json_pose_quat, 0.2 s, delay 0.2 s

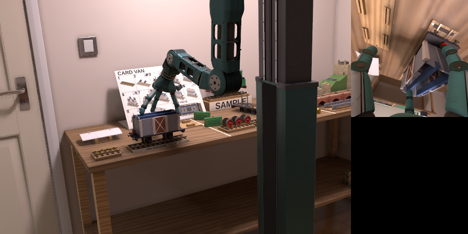R 280 -297 116, 33 5 -94, -11 99 1, 148, tips 0 -85 152, 74 43 152, -75 43 151. Base. Camera 448 1103 436, -16 -96 -24, -98 18 -7
{"arm": {"position": [0.280, -0.297, 0.116], "rotation": [0.168, -0.054, 0.984, 0.017], "gripper": 0.148, "thumb": [0.000, -0.085, 0.152], "index": [0.074, 0.043, 0.152], "middle": [-0.075, 0.043, 0.151]}, "base": [0.000, 0.000, 0.000]}

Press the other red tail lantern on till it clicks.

{"arm": {"position": [0.281, -0.297, 0.104], "rotation": [0.177, -0.053, 0.983, 0.011], "gripper": 0.139, "thumb": [0.000, -0.084, 0.152], "index": [0.072, 0.042, 0.153], "middle": [-0.069, 0.040, 0.154]}}
